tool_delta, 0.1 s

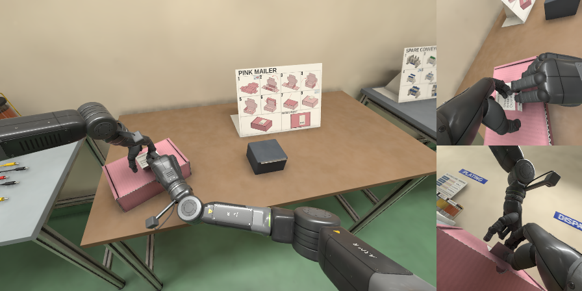R -216 472 416, -54 47 70, -29 -88 37, 0, tips 15 40 123, 24 54 125, 6 55 125, -10 43 56, -22 42 51. L -255 474 424, -9 98 -17, -37 -20 -91, 57, tips 15 -11 124, 24 -82 125, 6 -83 125, -10 -41 66, -22 -39 59. Base. Head 0 42. Camera 575, 0 68 73, 100 0 0

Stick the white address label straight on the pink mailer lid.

R500500500500500500512t500491501i500508500m500506500r500499502l501498502 L501502504499500500501t500500501i501499500m501499501r500500500l500500499 B500500500
